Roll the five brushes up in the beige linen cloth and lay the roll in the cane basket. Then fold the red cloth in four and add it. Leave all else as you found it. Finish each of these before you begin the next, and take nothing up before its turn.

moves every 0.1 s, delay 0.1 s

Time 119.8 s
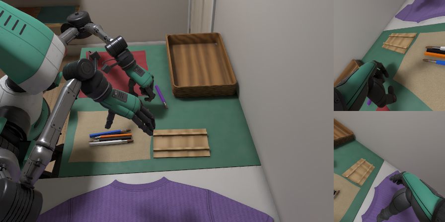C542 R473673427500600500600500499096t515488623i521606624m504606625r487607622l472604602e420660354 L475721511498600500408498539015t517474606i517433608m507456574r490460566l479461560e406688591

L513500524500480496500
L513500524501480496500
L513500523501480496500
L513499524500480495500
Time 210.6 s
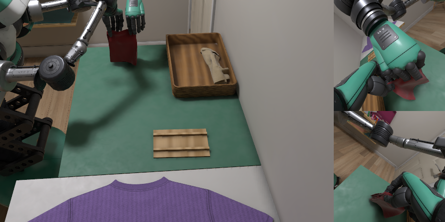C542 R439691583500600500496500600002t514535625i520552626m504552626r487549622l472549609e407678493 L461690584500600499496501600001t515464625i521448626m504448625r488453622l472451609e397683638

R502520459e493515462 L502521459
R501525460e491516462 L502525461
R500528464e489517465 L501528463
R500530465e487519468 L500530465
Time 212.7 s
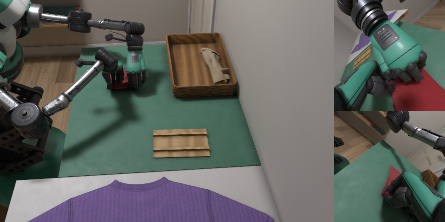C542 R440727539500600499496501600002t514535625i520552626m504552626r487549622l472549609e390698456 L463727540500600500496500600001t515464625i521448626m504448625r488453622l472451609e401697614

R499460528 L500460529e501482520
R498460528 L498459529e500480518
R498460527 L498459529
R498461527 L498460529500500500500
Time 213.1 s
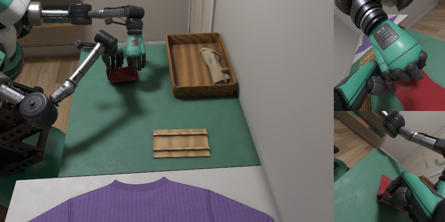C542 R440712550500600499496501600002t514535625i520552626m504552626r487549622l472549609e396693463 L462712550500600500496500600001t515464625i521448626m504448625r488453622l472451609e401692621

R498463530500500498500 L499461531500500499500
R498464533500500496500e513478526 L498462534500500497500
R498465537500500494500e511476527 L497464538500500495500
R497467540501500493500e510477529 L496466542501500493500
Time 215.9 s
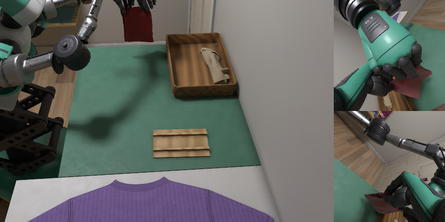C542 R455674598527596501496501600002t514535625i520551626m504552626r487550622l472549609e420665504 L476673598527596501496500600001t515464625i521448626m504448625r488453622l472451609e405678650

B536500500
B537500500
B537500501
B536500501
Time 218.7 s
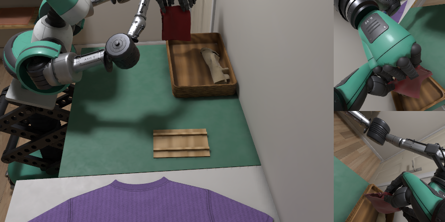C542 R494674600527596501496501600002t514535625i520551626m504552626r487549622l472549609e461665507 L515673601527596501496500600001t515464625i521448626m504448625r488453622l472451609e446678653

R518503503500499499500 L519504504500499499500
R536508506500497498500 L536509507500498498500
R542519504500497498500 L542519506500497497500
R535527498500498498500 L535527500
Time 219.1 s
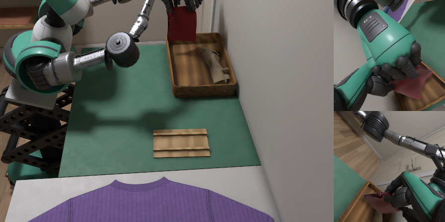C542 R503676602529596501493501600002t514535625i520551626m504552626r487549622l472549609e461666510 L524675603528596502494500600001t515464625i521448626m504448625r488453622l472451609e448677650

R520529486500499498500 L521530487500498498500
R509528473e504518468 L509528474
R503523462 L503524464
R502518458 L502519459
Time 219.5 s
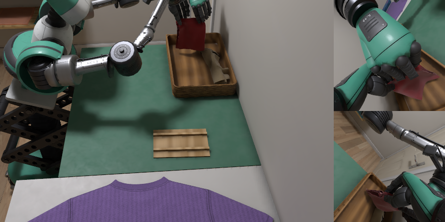C542 R511687595531595502492501600002t514535625i520551626m504552626r487549622l472549609e463673507 L532687597530595503492500600001t515464625i521448626m504448625r488453622l472451609e450680645

R502518459 L502519458e505507486
R502523461500500500500 L502523461
R502526463 L503526464
R502528464 L503529464
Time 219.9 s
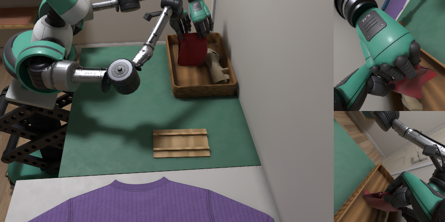C542 R512696579531595502492501600002t514535625i520551626m504552626r487549622l472549609e462680491 L533695581530595503491500600001t515464625i521448626m504448625r488453622l472451609e453684640

R502529466 L503530465
R502530467 L502531466
R502530468 L502531468
R502530468e486514472 L502531469
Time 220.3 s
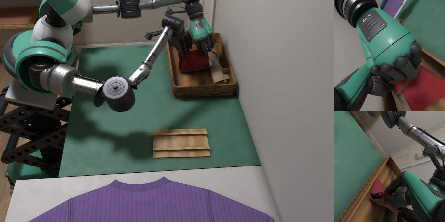C542 R513706567531595502492501600002t514535625i520551626m504552626r487549622l472549609e459688478 L534706569530595503491500600001t515464625i521448626m504448625r488453622l472451609e455689633

R501527472 L502527472
R501523476 L501524476
R501521479 L501521479
R501519480 L501520481
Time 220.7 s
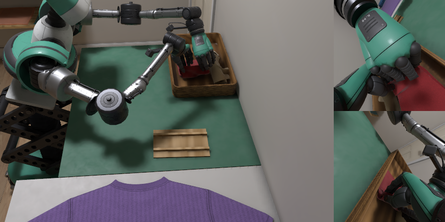C542 R514719554531595502492501600002t514535625i520551626m504552626r487549622l472549609e454693469 L535718556530595503492500600001t515464625i521448626m504448625r488453622l472451609e456694626

R500512487t502513495i500496498m500499498r500503500l499505501 L501513488t501488496i500506498m500499499r499495500l499495501
Rt501501498i501507500m500508499r500510500l499514501 Lt500501499i501492501m500491500r500490500l499490501
R499499500t501492499i501514500m500510499r500514500l500519500 L500500500t500509499i500486500m500486500r499478502l499484500
R499499501500500500500t501489500i500517501m500513500r501515499 Lt500511500i500485500m501487500r500484501l501485499
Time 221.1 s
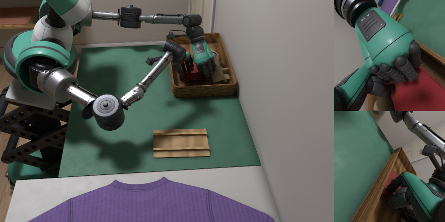C542 R514723550531595502492501600005t515536624i521555626m504557625r487556622l471557610e451696465 L535723552530595503492500600005t515464625i521446627m504442625r487446622l472444610e456696623

Ri500511499l501506499 Lt500510500i500487499m500493500r500490499
Rt500496500i500504499m500505500l501504499 L500499500t500504500i500495499m500498500l501494500
Ri500499499 Li500499499
hold
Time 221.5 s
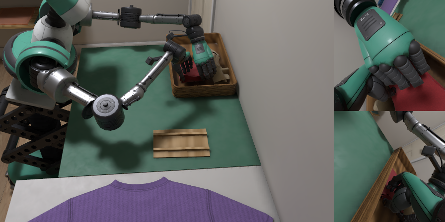C542 R514723550531595502492501600027t515526624i521568625m504567625r488568621l472569609e451696465 L535723552531595503492500600027t515474624i521432626m504433625r487433621l473431609e456696623

hold
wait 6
R500488500t500497500i500503500m500503500r500503500l500503500 L500487500t500503500i500497500m500497500r500497500l500497500e501490500
R500476499 L499475500t500502500
R499465496t500494500i500507500m500506500r500506500l500506500 L498464503t500506500i500494500m500493500r500493500l500494500
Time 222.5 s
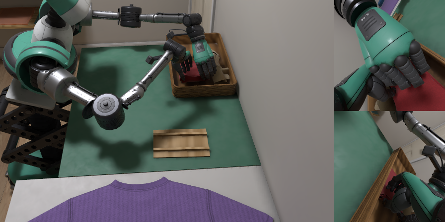C542 R514720550531595502492501600029t515525624i521569625m504569625r488570621l473572609e451695465 L536720552531595503492500600029t515475624i521431625m504431625r487431621l473429610e456695623

R497464492 L496463506m500495500
R495460486e498483495 L493457514
R492458480500501500500t500497500m500502500r500502500l500502500e494482490 L488453522r500499500
R487459473501505501500t500494500i500505500m500506500r500505500l500505500e488484483 L477455528500496501500t500506500i500494500m500495500r500495500l500494500
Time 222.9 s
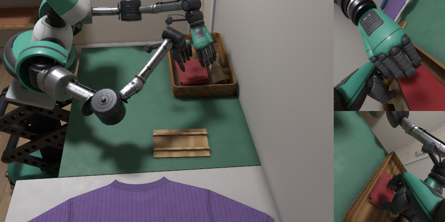C542 R513706546531595502492501600039t515520624i521575625m504574625r488575621l473576609e452690465 L534705556531595503492500600039t515480624i521426625m504426625r487425621l473424610e456688624

R481464469501508502500e483488479 L466462529499492501500
R477472466502512502500l500504500e477491474 L455474528498488502500i500496500
R474478466502514503500m500501500 L448484527498485503500
R473486466502516503500 L443492527498483504500
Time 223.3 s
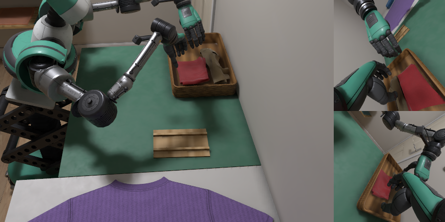C542 R505692534529596500504498600050t515515624i521579625m504580625r488579621l472582609e445684457 L520691567529596504480502598049t515485624i521421625m504421626r487420621l472418610e453685639

R472490467502517503500 L443493526497483503500e478504546
R472492468502518503500 L443493526497483503500
R472491468502518504500 L443492526497483504500
R472490468503517504500 L443491526497483504500
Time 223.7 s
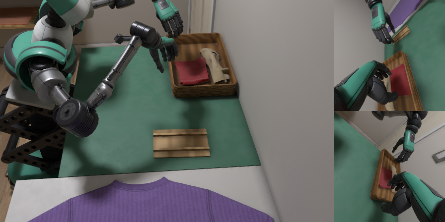C542 R494688520525597497528496596050t515514624i521579625m504580625r488579621l472582609e432684445 L497688577525597506458505590050t515486624i521421625m504421625r487420621l472418610e444688657

R474492470502516503500 L446493524498484504500
R483495481501510502500 L464496515499489503500
R493498492500504501500
hold
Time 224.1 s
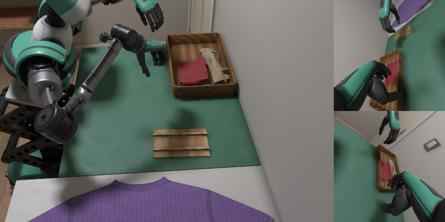C542 R485685511522598495545494589050t515514624i521579625m504580625r488579621l472582609e419683438 L479685585521598507442506581050t515486624i521421625m504421625r487420621l472418610e435687668

L502501500
hold
hold
hold
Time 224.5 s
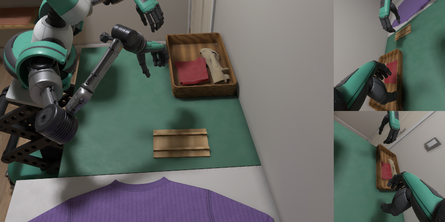C542 R485685510521598495545495589050t515514624i521579625m504580625r488579621l472582609e419683438 L479685585520598508442505581050t515486624i521421625m504421625r487420621l472418610e435687668

R499499500
L499499500
L499499500
R500499500
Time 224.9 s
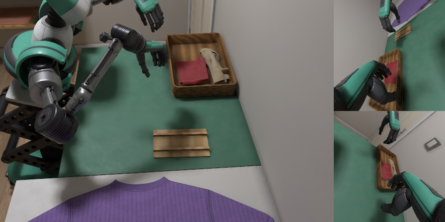C542 R485685510521598495545495589050t515514624i521579625m504580625r488579621l472582609e419683438 L479685585519598508442505581050t515486624i521421625m504421625r487420621l472418610e435687668

hold
hold
hold
hold
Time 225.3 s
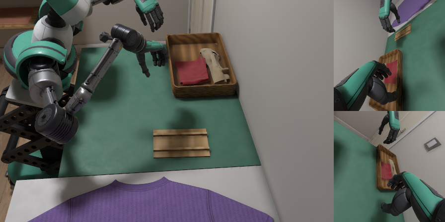C542 R485685510521598495545495589050t515514624i521579625m504580625r488579621l472582609e419683438 L479685585520598508442505581050t515486624i521421625m504421625r487420621l472418610e435687668

hold
hold
hold
hold
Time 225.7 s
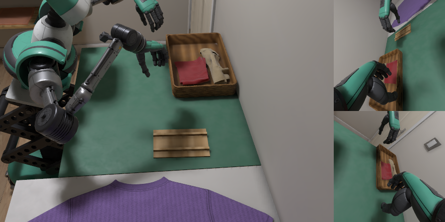C542 R485685510521598495545495589050t515514624i521579625m504580625r488579621l472582609e419683438 L479685585520598508442505581050t515486624i521421625m504421625r487420621l472418610e435687668

done
